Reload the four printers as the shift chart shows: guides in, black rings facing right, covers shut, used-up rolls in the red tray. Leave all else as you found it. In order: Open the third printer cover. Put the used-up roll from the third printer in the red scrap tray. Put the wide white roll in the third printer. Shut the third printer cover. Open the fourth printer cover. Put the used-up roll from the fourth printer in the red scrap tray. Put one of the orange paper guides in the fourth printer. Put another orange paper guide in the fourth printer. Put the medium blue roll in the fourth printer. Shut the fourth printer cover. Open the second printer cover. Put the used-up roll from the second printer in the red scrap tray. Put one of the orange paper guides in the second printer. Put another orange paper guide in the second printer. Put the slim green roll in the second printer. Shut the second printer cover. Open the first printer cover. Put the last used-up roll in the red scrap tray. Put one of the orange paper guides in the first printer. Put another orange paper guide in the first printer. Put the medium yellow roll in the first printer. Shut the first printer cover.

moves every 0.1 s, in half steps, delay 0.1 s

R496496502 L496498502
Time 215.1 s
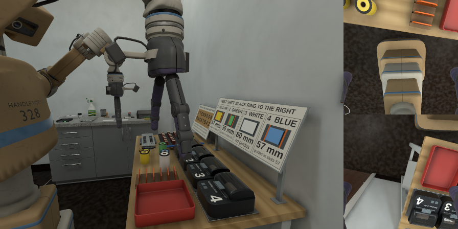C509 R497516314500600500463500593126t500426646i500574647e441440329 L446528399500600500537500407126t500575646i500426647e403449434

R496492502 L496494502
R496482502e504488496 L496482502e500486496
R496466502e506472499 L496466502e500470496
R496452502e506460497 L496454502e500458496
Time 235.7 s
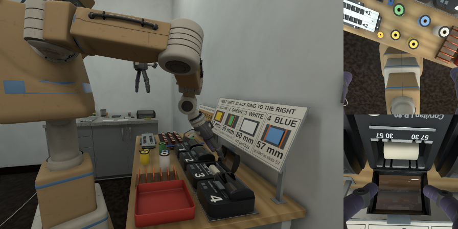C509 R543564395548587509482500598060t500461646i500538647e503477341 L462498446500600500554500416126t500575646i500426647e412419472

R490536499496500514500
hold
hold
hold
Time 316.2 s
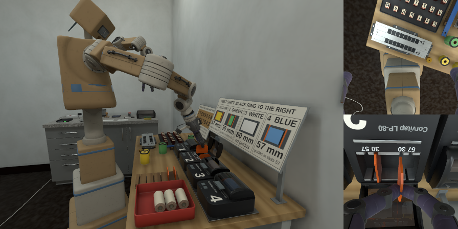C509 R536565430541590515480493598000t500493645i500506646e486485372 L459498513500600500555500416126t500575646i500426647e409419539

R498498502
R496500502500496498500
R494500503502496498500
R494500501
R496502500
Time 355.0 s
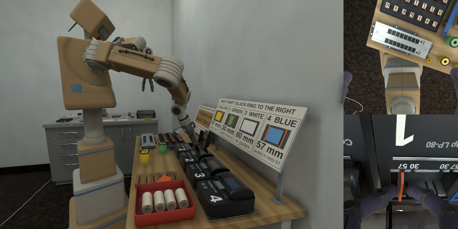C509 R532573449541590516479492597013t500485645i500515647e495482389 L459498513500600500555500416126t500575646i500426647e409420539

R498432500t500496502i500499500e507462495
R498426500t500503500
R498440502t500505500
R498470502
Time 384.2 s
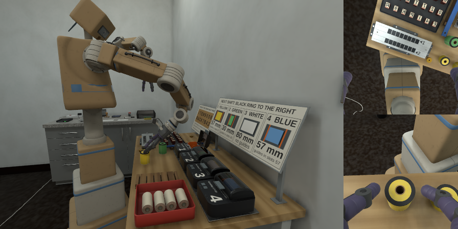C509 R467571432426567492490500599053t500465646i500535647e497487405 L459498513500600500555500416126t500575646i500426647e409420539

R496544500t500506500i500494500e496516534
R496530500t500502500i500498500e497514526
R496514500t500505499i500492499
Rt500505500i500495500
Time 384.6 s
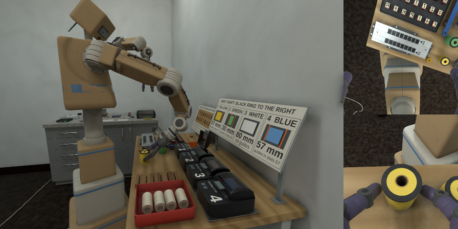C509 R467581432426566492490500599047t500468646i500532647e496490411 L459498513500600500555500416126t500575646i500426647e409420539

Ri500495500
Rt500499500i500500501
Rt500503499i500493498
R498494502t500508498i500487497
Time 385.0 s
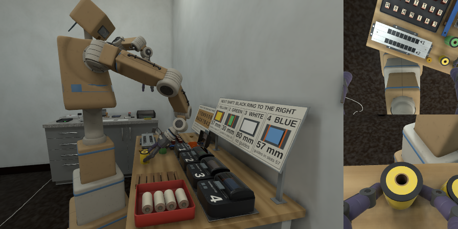C509 R467581432426567492490500599043t500470646i500530647e496491411 L459498513500600500555500416126t500575646i500426647e409420539

R506476503502500498500t500511497i500483495
R517454508508496497500t500511497
R538444516527486489500t500512497i500484496
R558446525549476479500e513436457
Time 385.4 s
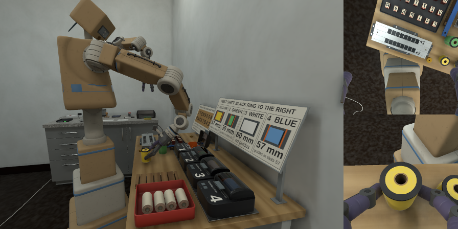C509 R470576433428569494487496599040t500471646i500527646e498485407 L459498513500600500555500416126t500575646i500426647e409420539

R572452526568464465500
R575458528579454456500
R577464529580448449500
R577470529577444442500
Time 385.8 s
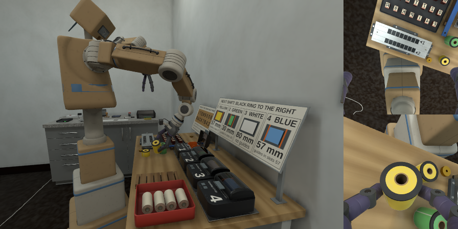C509 R486567440447583515455457579040t500471646i500528646e498473391 L459498513500600500555500416126t500575646i500426647e409419539

R581474531574442434500
R581480533568442429500
R579486531559444426500
R579492529553444421500
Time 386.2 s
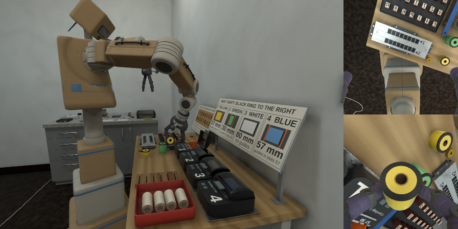C509 R504563447476587543412462527040t500471646i500528646e493471378 L459498513500600500555500416126t500575646i500426647e409419539

R583498531547448417500e485512474
R579504531541454418500
R572506526529468435500
R558510521517480456500
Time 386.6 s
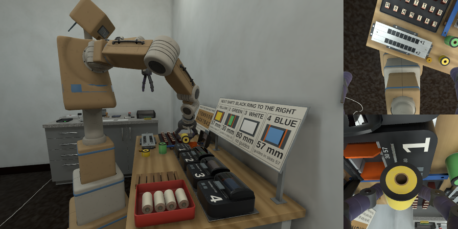C509 R522563454503576565402515487040t500471646i500528646e491474375 L459498513500600500555500416126t500575646i500426647e409420539

R533506514509490477500
hold
hold
hold
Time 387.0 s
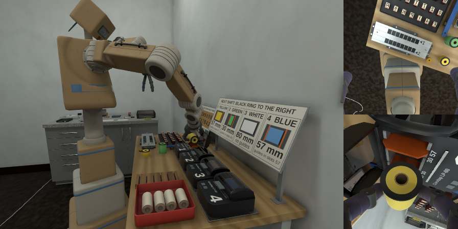C509 R529565456509571570406530482040t500471646i500528646e491476376 L459498513500600500555500416126t500575646i500426647e409420539

hold
hold
R498498502498502498500
R496498502496502498500
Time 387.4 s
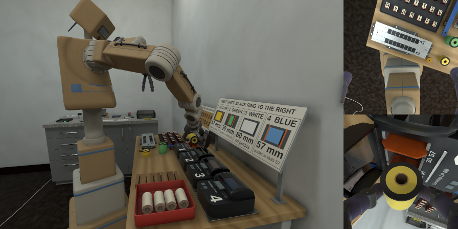C509 R528565456509571570406530482040t500471646i500528646e491476376 L459498513500600500555500416126t500575646i500426647e409420539

R496502502496502500500
R498506500
R500508500498500502500
R500506502500500504500
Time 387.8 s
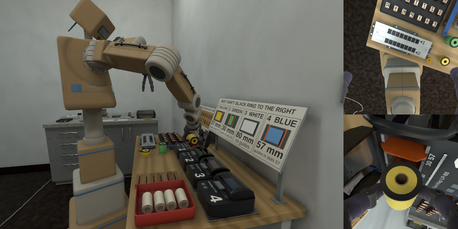C509 R529567456510573568406529482040t500471646i500528646e492477377 L459498513500600500555500416126t500575646i500426647e409420539

R502506502500500504500
R502506500
R502506500498500502500
R500506502
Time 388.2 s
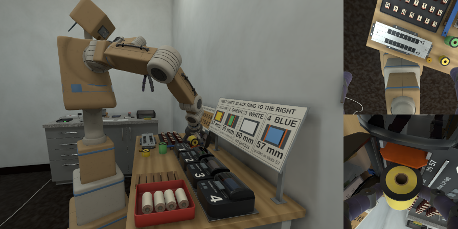C509 R529569456508573568405527482040t500471646i500528646e492478379 L459498513500600500555500416126t500575646i500426647e409420539

R500506502500500504500
R500508500499500506500
R502506500499500506500
R502506502499500508500t500508498i500487497
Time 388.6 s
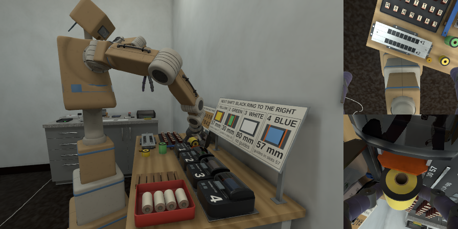C509 R530571456505574567404523482040t500471646i500528646e493479382 L459498513500600500555500416126t500575646i500426647e409420539

R500504502t500503499i500495499
R498504502t500499500i500501500
Rt500497500i500503500
hold
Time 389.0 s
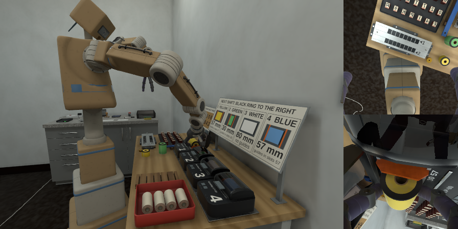C509 R530572457503574567404521482043t500469646i500529646e494480383 L459498513500600500555500416126t500575646i500426647e409420539

hold
hold
Rt500499500i500505500
R498496500
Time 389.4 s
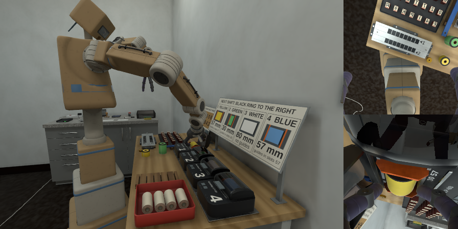C509 R531572457503574567404521482047t500467646i500531646e494480383 L459498513500600500555500416126t500575646i500426647e409420539

Ri500506501
Ri500506501
R496496500
hold
R496494500
R492480501498502500500i500504501
R490462501498506502500t500505500i500496500
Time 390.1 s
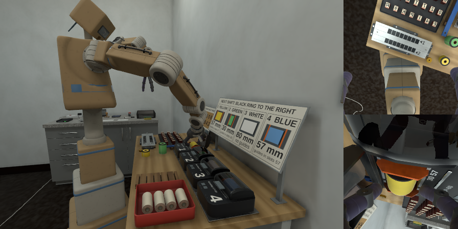C509 R530572456504574567404521482050t500467646i500534647e494479382 L459498513500600500555500416126t500575646i500426647e409420539

R492450501491522509500t500511500i500488500
R498446504486542517500t500511500
R503448506482562520500t500511500i500488500
R511448509481578522500t500504500i500494500e511466513
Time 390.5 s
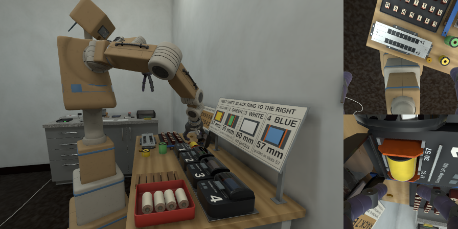C509 R530564456509578562401514497034t500476646i500526647e493474379 L459498513500600500555500416126t500575646i500426647e409420539

R519454510484586520500t500504500i500494500
R525458511486588517500t500501500i500497499
R529466513491588509500t500505498i500492497
R533468514498590504500t500502500i500496499
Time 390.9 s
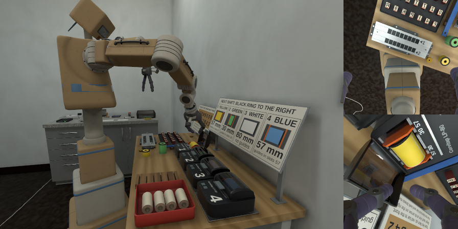C509 R535554458530587539418503558020t500482646i500519646e496468386 L459498513500600500555500416126t500575646i500426647e409419539

R537476514502590498500t500505498i500491497
R539482514505586494500t500497501i500503501e522496589
R537488514505566492500t500498501i500503502
R537492512505546491500
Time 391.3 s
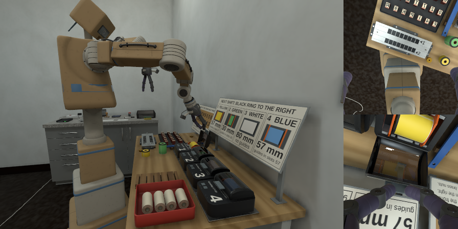C509 R544550460548586516466501594013t500484645i500514645e500467401 L459498513500600500555500416126t500575646i500426647e409419539

R535506508503524494500i500502501
R529518507
R512522503500502500500
R488520499500500502500
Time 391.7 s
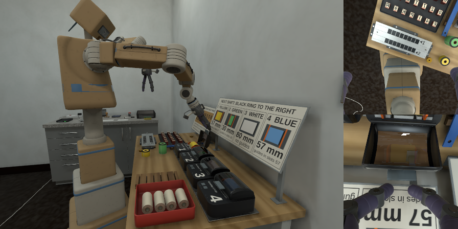C509 R551553461553584510481500598018t500483646i500517647e501470406 L459498513500600500555500416126t500575646i500426647e409419539

R456502493498500504500
R433486489497500506500
R421484487499500506500
R415496487499500508500
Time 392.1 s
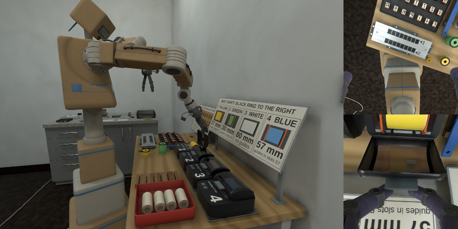C509 R542553459550586509481500598018t500482646i500517647e500470403 L459498513500600500555500416126t500575646i500426647e409419539

R417514485497500508500e500504498
R421528485497500508500e500510504
R433540489497500508500
R443546492499500508500
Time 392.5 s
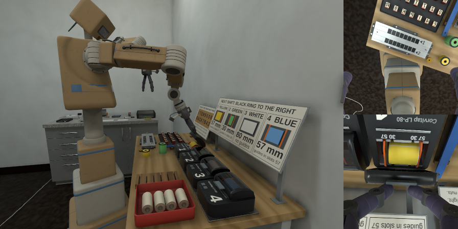C509 R526557456546588509481500598018t500482646i500517647e500472403 L459498513500600500555500416126t500575646i500426647e409419539

R460538494499500506500
R476524495500500504500
R484518498
R488516499500500502500
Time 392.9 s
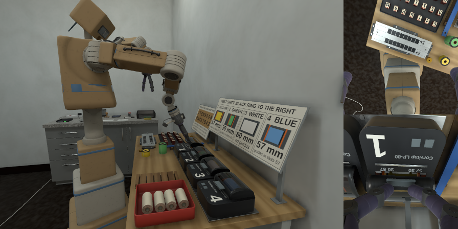C509 R519565455543590508481500598018t500482646i500517646e500476403 L459498513500600500555500416126t500575646i500426647e409419539

R490514499500500502500
R490512499500500502500
R494506499
hold
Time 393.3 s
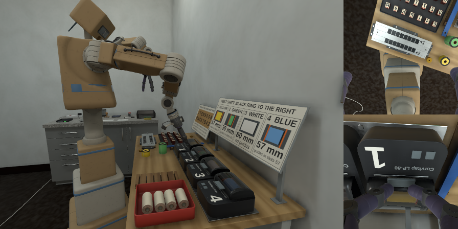C509 R518568455541591508481500598018t500482646i500517646e499478403 L459498513500600500555500416126t500575646i500426647e409419539

hold
R496498502
R496496502t500494500i500507500
R488484499t500480500i500521500
R481470494500500502500i500525500
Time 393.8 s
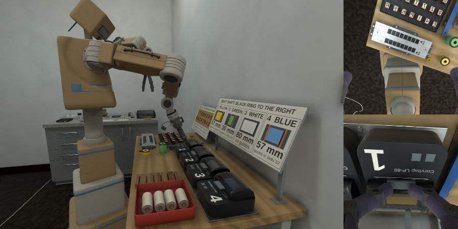C509 R517569455541591508481500598023t500480646i500519646e499478403 L459498513500600500555500416126t500575646i500426647e409419539

R477462489497500506500t500487500i500515500
R477462487497500510500t500497500i500504500
R479460488497500512500e505462494
R479460486496500514500e505452494
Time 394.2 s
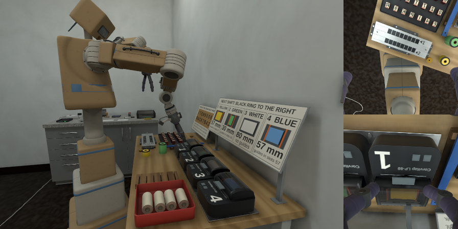C509 R513561452536593507481500598056t500464646i500537647e500472401 L459498513500600500555500416126t500575646i500426647e409419539

R480462484496502514500e503454492
R480462482496502516500e501454488
R480462482496500516500e499452490
R480462482496500514500e497458490
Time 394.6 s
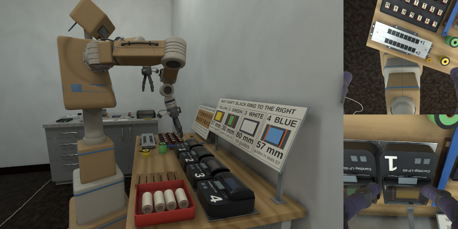C509 R509553448526596505481500598055t500464646i500536647e500462399 L459498513500600500555500416126t500575646i500426647e409420539

R480462484497500512500e496464485
R482466484497500508500e495470487
R489480491498500504500e497480492
hold
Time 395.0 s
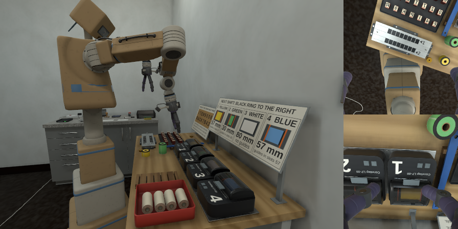C509 R506547445521598504481500598055t500464646i500536647e499456396 L459498513500600500555500416126t500575646i500426647e409420539

hold
R498494502
hold
hold
